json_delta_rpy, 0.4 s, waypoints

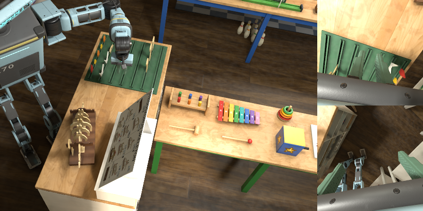R 433 -345 374, 0 0 -100, 0 -100 0, 110. L 387 459 219, -1 1 -100, -66 -75 0, 22. Base. Camera 1369 -210 1567, -41 42 -81, 61 79 9

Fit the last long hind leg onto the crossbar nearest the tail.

{"left": {"position": {"x": -59.4, "y": 135.8, "z": -8.4}, "rotation": {"roll": 0.3, "pitch": 0.1, "yaw": -2.9}}}
